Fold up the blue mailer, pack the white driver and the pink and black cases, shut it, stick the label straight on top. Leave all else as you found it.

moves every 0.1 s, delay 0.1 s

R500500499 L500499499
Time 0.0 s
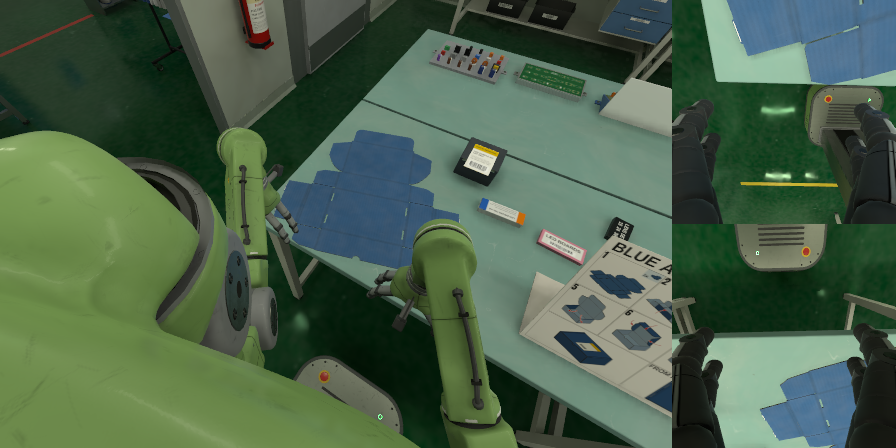C558 R537653295500600500416500555126t518426647i518574647m482574647r482426647e546614222 L456661354500600500584500445126t518574647i518426647m482426647r482574647e463618280 E532558

R500497499 L500497499
R500490499e500491500 L500490499e500491500
R500484498e500484500 L500483499e500484500
R500482499e500482499 L500481499e500482499
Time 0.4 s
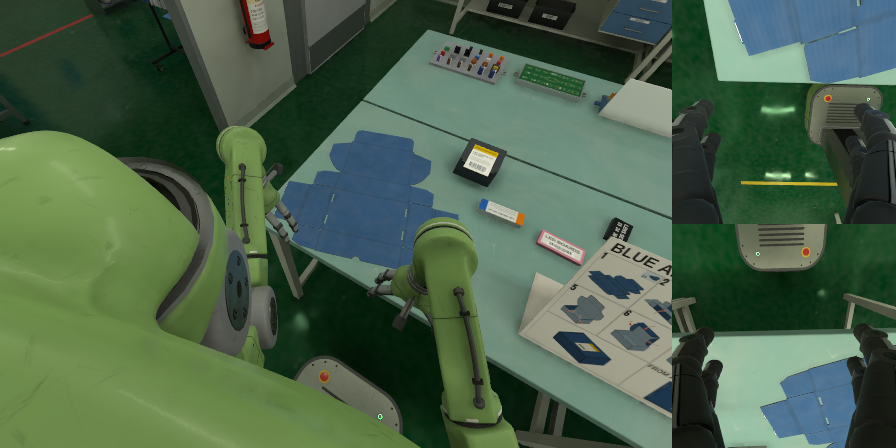C558 R537652295500600500416500555126t518426647i518574647m482574647r482426647e546614222 L456660354500600500584500445126t518574647i518426647m482426647r482574647e463618280 E532558

R500487499e500487500 L500487498e500487499
hold
hold
hold
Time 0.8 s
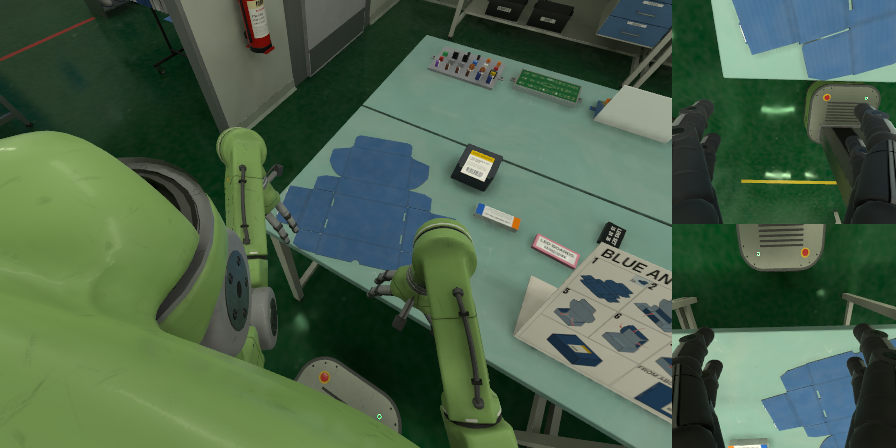C558 R537653295500600500416500555126t518426647i518574647m482574647r482426647e546613222 L456661354500600500584500445126t518574647i518426647m482426647r482574647e464617280 E532558

hold
hold
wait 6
B501501504
B506503516
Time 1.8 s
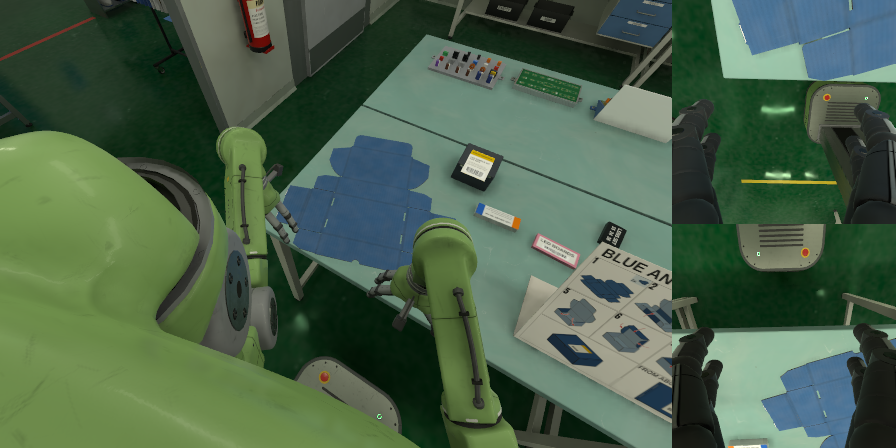C558 R537653295500600500416500555126t518426647i518574647m482574647r482426647e546613222 L456661354500600500584500445126t518574647i518426647m482426647r482574647e463617280 E532558

B513507533
B519511549
L500502504 B523514560
B525516565
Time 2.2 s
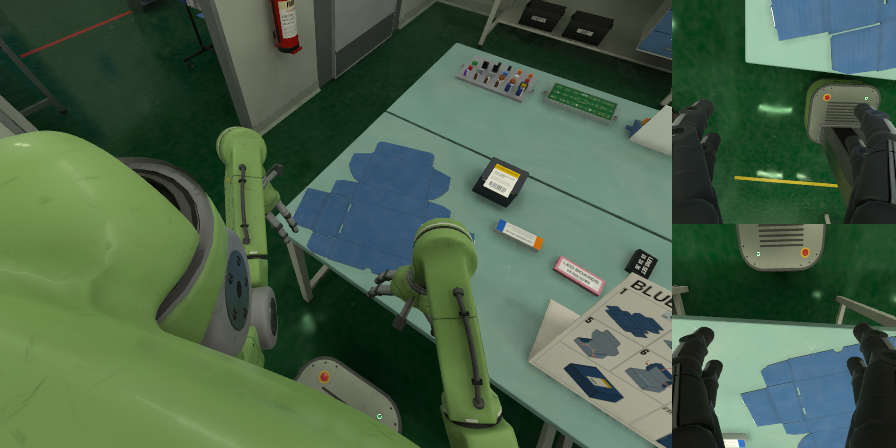C558 R536652295500600500416500555126t518426647i518574647m482574647r482426647e546613221 L456660354500600500584500445126t518574647i518426647m482426647r482574647e464617280 E532558

B524515564
B520513555
B515509541
B508505523
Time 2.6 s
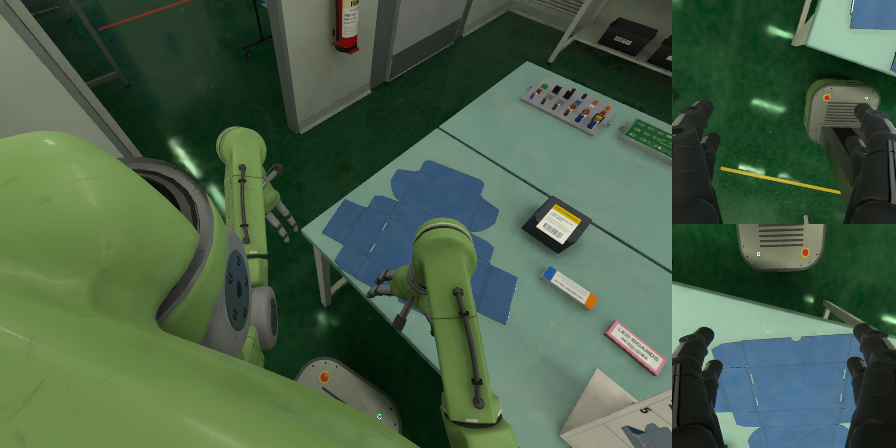C558 R536653294500600499416500555126t518426647i518574647m482574647r482426647e546613218 L456661353500600499584500445126t518574647i518426647m482426647r482574647e464617277 E532558

hold
R502499496
hold
hold
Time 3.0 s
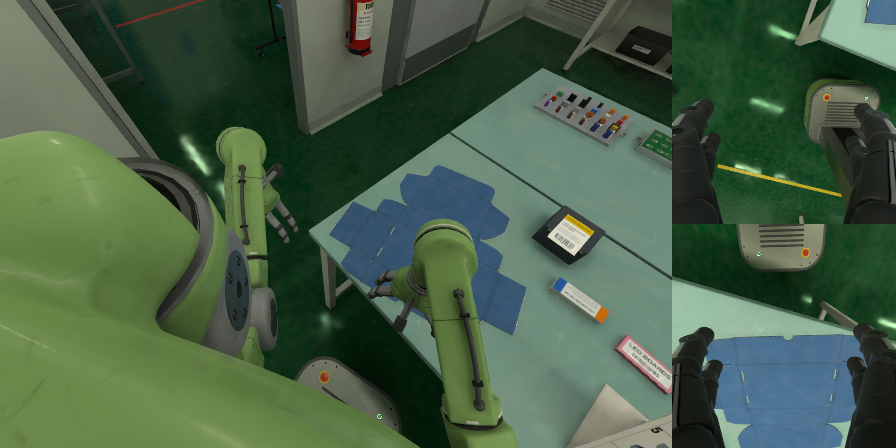C558 R537652295500600500416500555126t518426647i518574647m482574647r482426647e546613222 L456660354500600500584500445126t518574647i518426647m482426647r482574647e463617280 E532558

hold
hold
hold
hold
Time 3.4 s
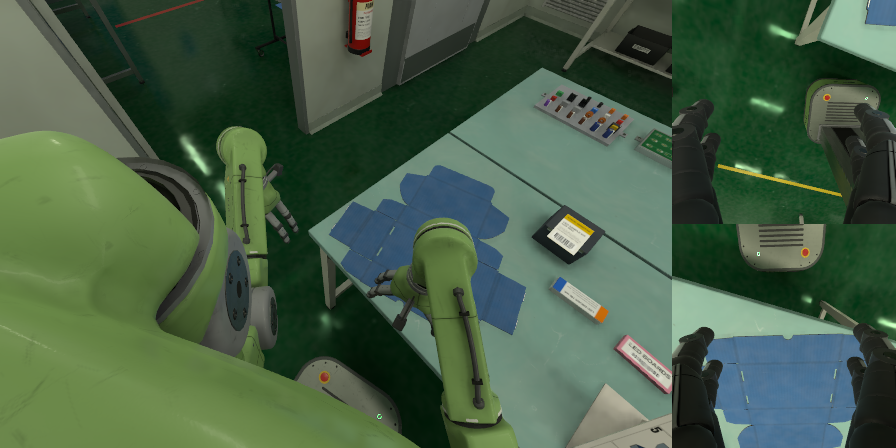C558 R537653294500600500416500555126t518426647i518574647m482574647r482426647e546613221 L456661354500600500584500445126t518574647i518426647m482426647r482574647e464617279 E532558

hold
E498500
E481496
E452490
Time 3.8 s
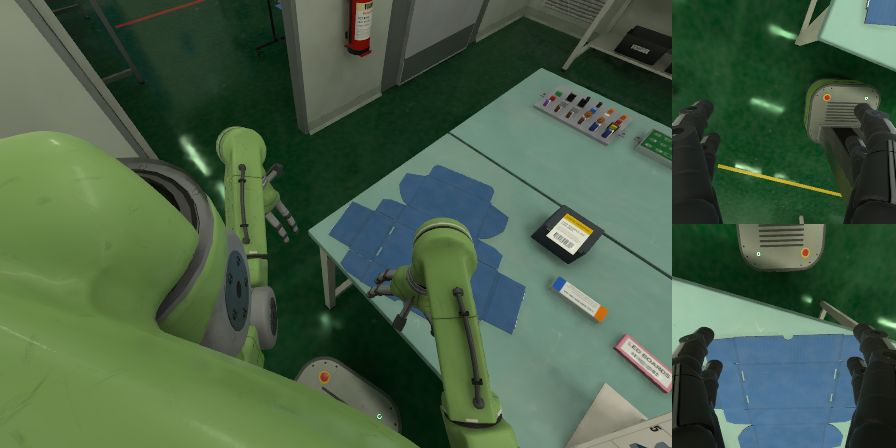C558 R536653295500600500416500554126t518426647i518574647m482574647r482426647e546613222 L456661354500600500584500446126t518574647i518426647m482426647r482574647e463617280 E532558

E420483
E399479
E398479
E417483
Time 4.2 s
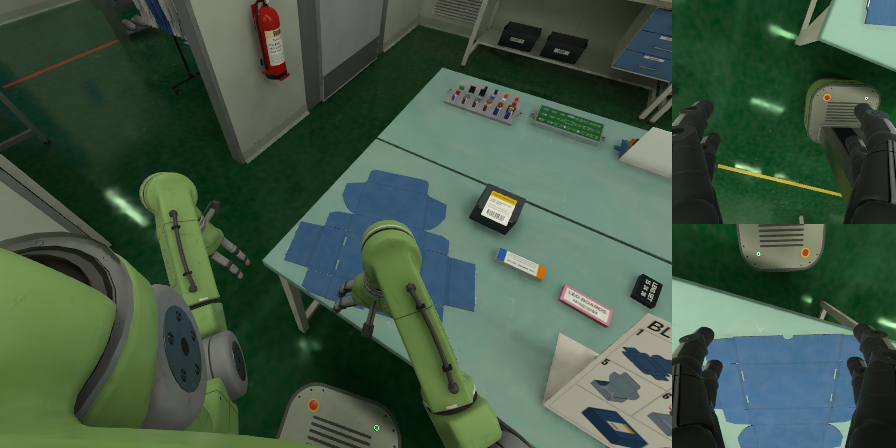C554 R515654302500600500403500525126t518426647i518574647m482574647r482426647e548614237 L420662333500600500597500475126t518574647i518426647m482426647r482574647e451618265 E513554

E449490
hold
hold
hold
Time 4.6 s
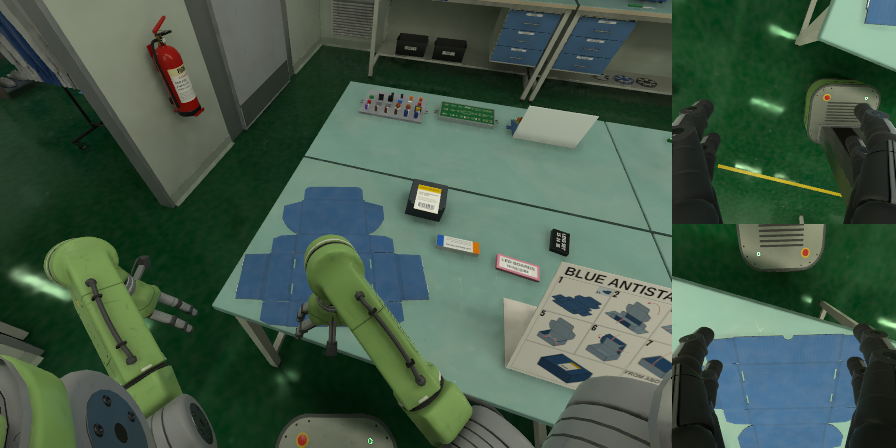C551 R499655304500600500400500502126t518426647i518574647m482574647r482426647e545615247 L399663311500600500600500498126t518574647i518426647m482426647r482574647e444619252 E500552

hold
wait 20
R500500498500503502500t500504500i500496500m500496500r500504500 L503500502501498500500
R499502498499506503500t500509500i500491500m500491500r500509500 L505501507502495499500
R499506501498510504500t500512500i500489500m500489500r500511500e500508501 L507504514502494499500e499499501
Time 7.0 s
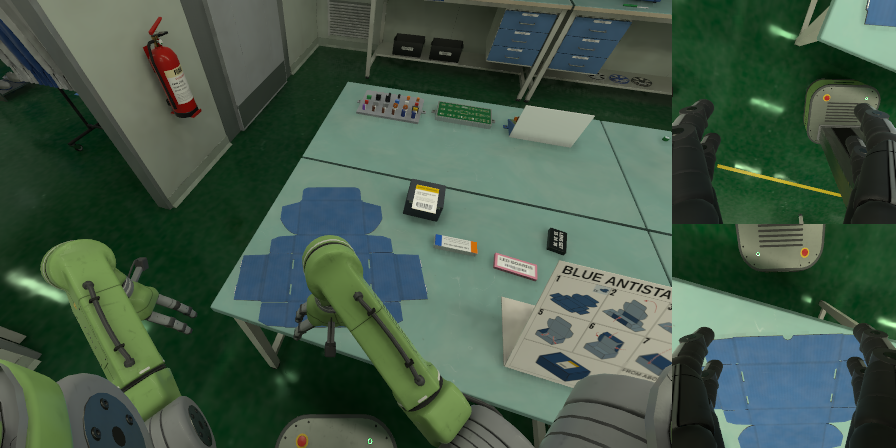C551 R498655304499600500400499503126t518427647i518573647m482573647r482427647e546615247 L399663311500600500600500499126t518574647i518426647m482426647r482574647e445619252 E500552

R501509504497514505500t500510500i500489500m500489500r500511500 L508507521502494499500
R503512506496517505500t500507500i500489500m500489500r500511500 L511512527501494499500
R504516509495520505500t500505500i500489500m500489500r500511500 L517513535501494498500
R505522512494526507500t500505500i500489500m500489500r500511500 L532518548500495499500
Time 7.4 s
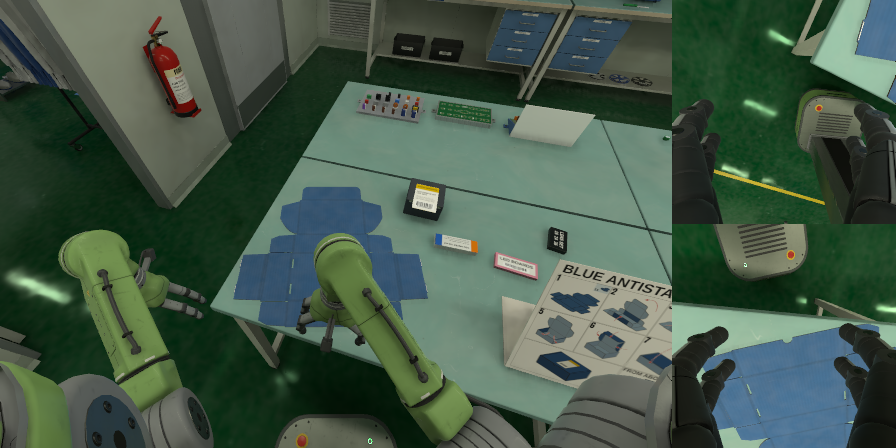C551 R498658305492600496403493522102t518441647i518558647m482558647r482442647e546617247 L402665320502600502600498508126t518574647i518426647m482426647r482574647e443618256 E500552

R506526513494530508500t500506499i500489499m500489499r500511499 L548521560499496499500
R505526512494529508500t500507500i500489495m500489495r500511495 L563520561499500500500
R503522510494525507500t500508500i500488490m500488490r500512490 L572516554500503501500
R501520507495522506500t500509498i500488485m500488485r500512485 L580513544501506501500
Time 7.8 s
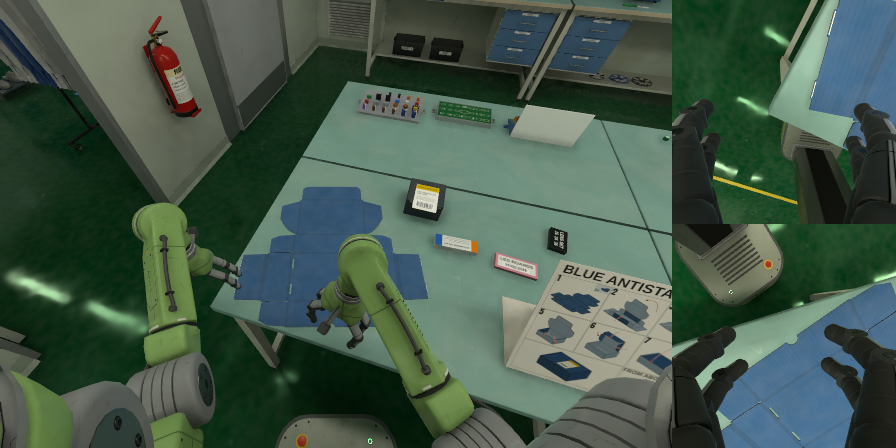C551 R500668310480598493420488559080t518448647i518544645m482544645r482456645e547621247 L421674342503600500599497513126t518574647i518426647m482426647r482574647e443618269 E500552

R499518505496519506500t500509494i500496493m500496493r500504493 L584510534501507501500
R498515504497516505500t500509492i500497494m500497494r500503494 L581508524501507501500
R499513504497515505500t500509490i500499497m500499497r500501497 L575506517501506500500
R500511504497513504500t500504494 L562505510501505500500
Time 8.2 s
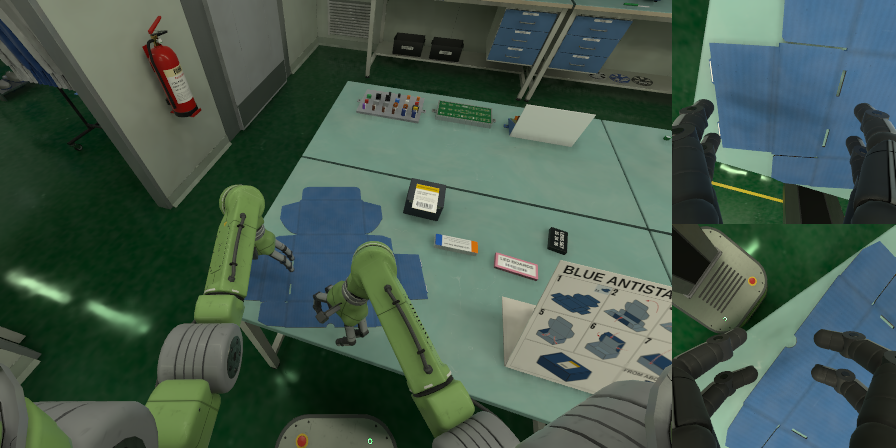C551 R499676313470595493442488580057t518460641i518534633m482534633r482467633e547624246 L455679357500600499600500504126t518574647i518426647m482426647r482574647e451616281 E500552

R501509504497510503500t500502495 L548503506501504500500
R500505502499506502500t500502496 L528501502
R500501500t500503499i500497499m500497499r500503499 L510500500
Rt500505501i500492498m500492498r500508498 Le499511498
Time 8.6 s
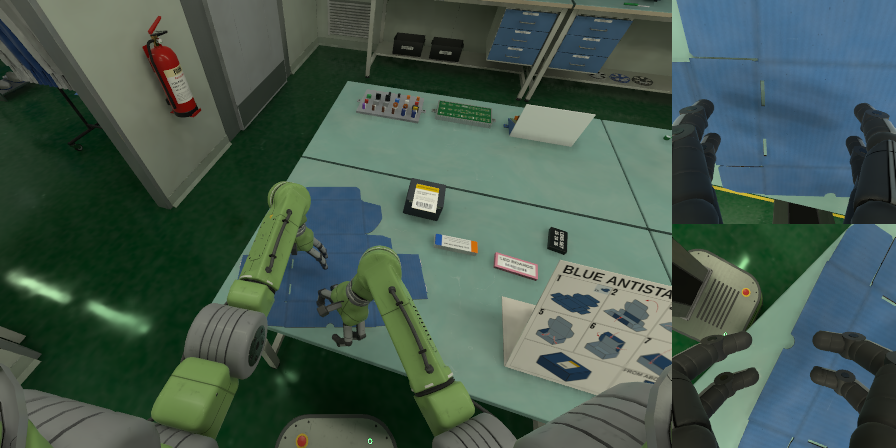C551 R498680315464593494455489589050t518466633i518532631m482532631r482468631e547625246 L475680361499600499600501499126t518574647i518426647m482426647r482574647e459615285 E500552

Rt500501498i500501500m500501500r500499500 Le499511498
Ri500503501m500503501r500497501
L500499499
L501501500
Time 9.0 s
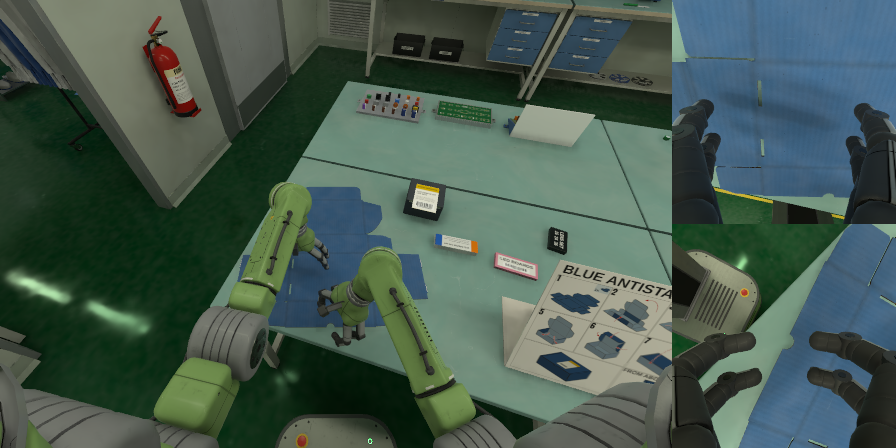C551 R499679315464593494455488589046t518469631i518530630m482530630r482470630e547625246 L476680361500600500600500499126t518574647i518426647m482426647r482574647e459617285 E500552

L502514500
L502526500
L501523500
L501514500501500500500
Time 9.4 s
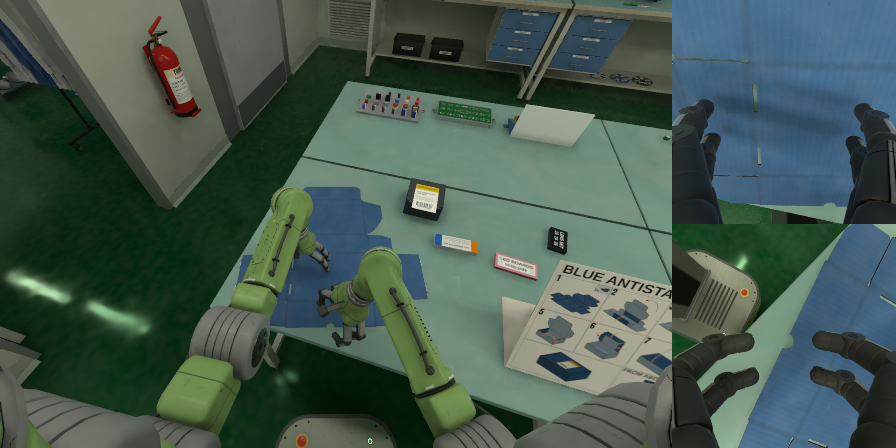C551 R499679315464593494455488589048t518468631i518532631m482532631r482468631e547625246 L476686361500600499600500499126t518574647i518426647m482426647r482574647e459618286 E500552

L500509500
L500508498
L500508498
hold
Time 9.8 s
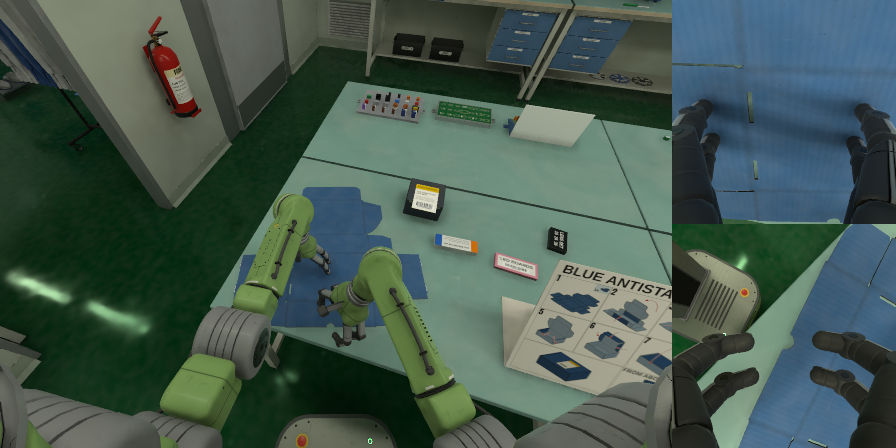C551 R499679315464593495455488589048t518468631i518532631m482532631r482468631e547625247 L476690362500600501600500499126t518574646i518425646m482425646r482574646e459620287 E500552

hold
R501518505 L500509498
R503534509 L500511498i500502501m500502501
R503533507
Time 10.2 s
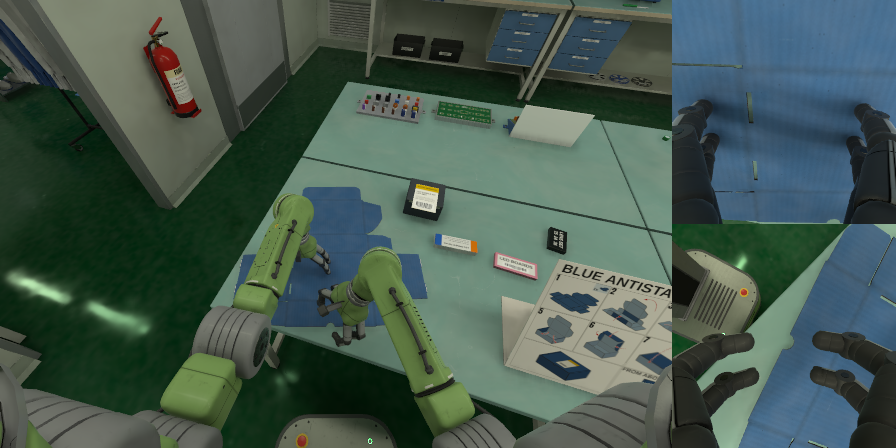C551 R499682316464593495455488589048t518468631i518532631m482532631r482468631e547626248 L476690362500600501600500499126t518574646i518425646m482425646r482574646e459620288 E500552

R501521504
R500511503
R500505504 Lm500503501
R500504504 Lt501500500i500503501
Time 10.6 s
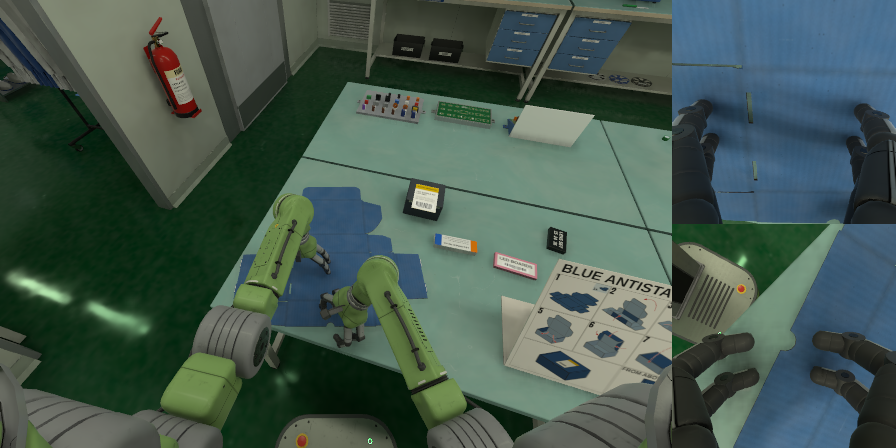C551 R499692319464593494455488589048t518468631i518532631m482532631r482469630e546629250 L476690363500600501600500499126t518574647i518425646m482425646r482574646e459620288 E500552

R500503506 Lr500499500
R500502507r500498502 Lm500504502r500499501
R500502508r500498503
R500501507
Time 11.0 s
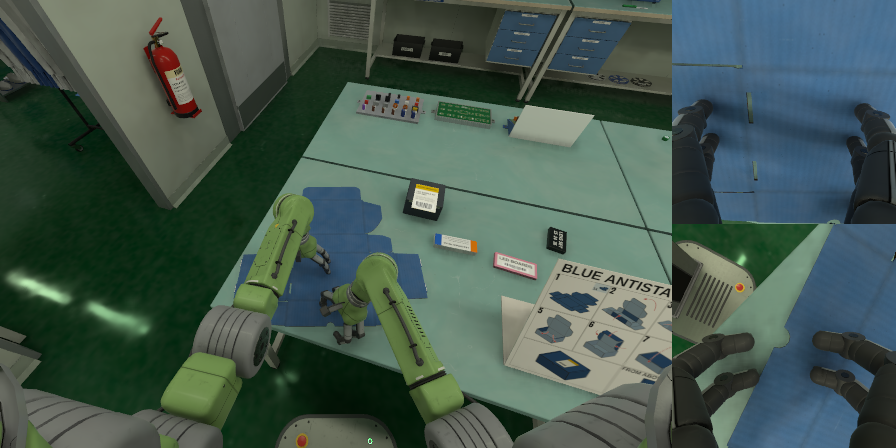C551 R500692321465593495455488589048t518468631i518532631m482532631r482469629e546629252 L476690363500600501600500499126t518574646i518425646m482425646r482575646e459620288 E500552

R501501506 Lr500498501
R502498505503500502500 Li500503502m500504502
R502494504506502504500r500503502 Lt500499501
R502492503508503505500
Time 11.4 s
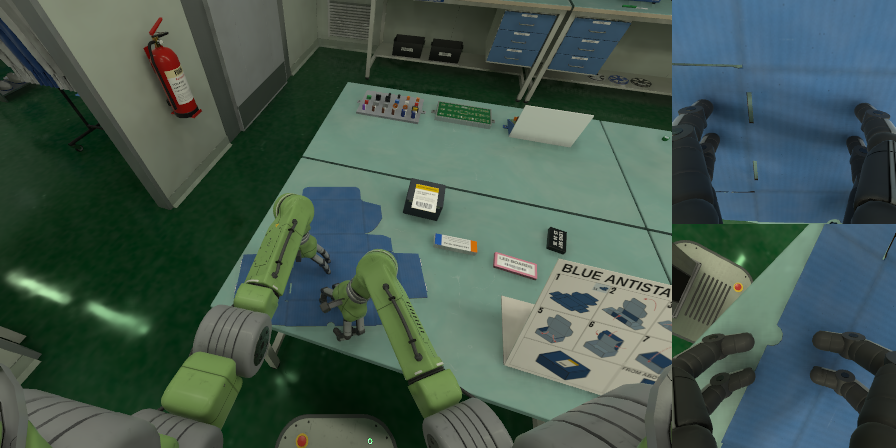C551 R500691322464593496456487589048t518468631i518532631m482532631r482464631e546629253 L476690363500600501600500499126t519574646i518425646m482425646r482575647e459620288 E500552

R501490502509503505500r500505500 Lm500505502
R502488502511503506500r500507498 Li500504501
R502486503512505507500
R502484505513507507500r500507497 Li500504501
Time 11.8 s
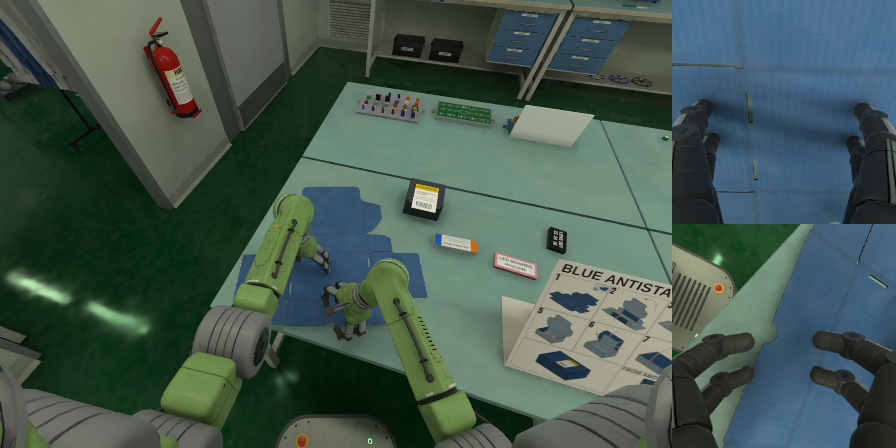C551 R500686323456589512463470588048t518468631i518532631m482532631r482467632e549630241 L476690363500600501600500499126t519574647i518425647m482425647r482574647e459620288 E500552

R502485505513509505500r500501499
R501486508512510502500r500499499 Lt500499500
R500487511511511499500r500498500 Lr500497501
R499488515507513495500
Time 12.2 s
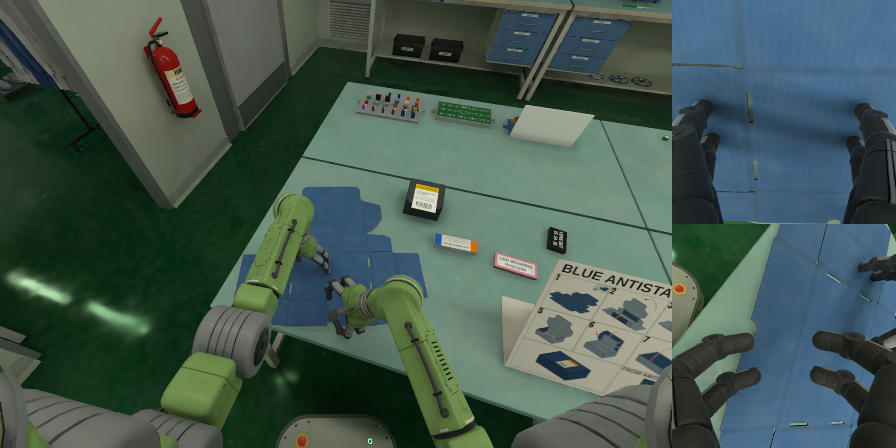C551 R501680326454583531475454585048t518468631i518532631m482532631r482470631e552629233 L476690363500600501600500499126t519574647i518426646m482425647r482574647e459620288 E500552

R499491518503513492500 Lm500506501
R498494518500511492500 Li500504502r500497501
R499498515498509493500 Lm500506502
R500501512497508494500 Li500505502
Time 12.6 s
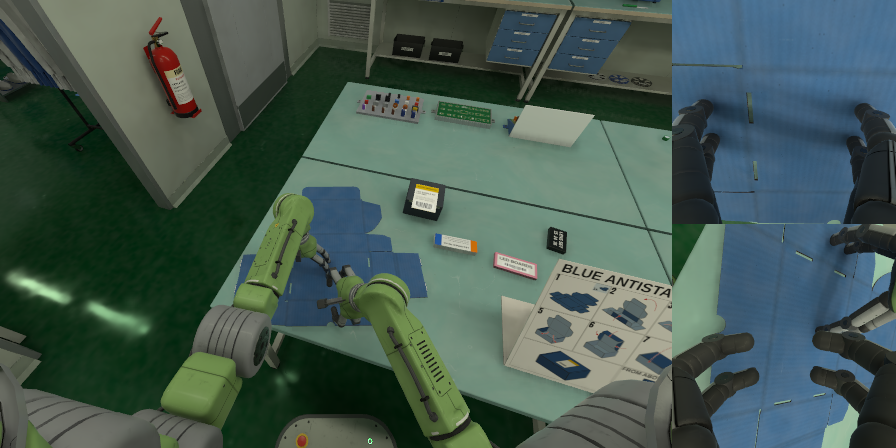C551 R501676333469584543485451586048t518468631i518532631m482532631r482468631e552629236 L476690363500600501600500499126t518574646i518425646m482425646r482575646e459620288 E500552

R502502513497508494500
R512505517495510493500
R523508521492513492500
R522508524490513492500 Lt500498501m500506503
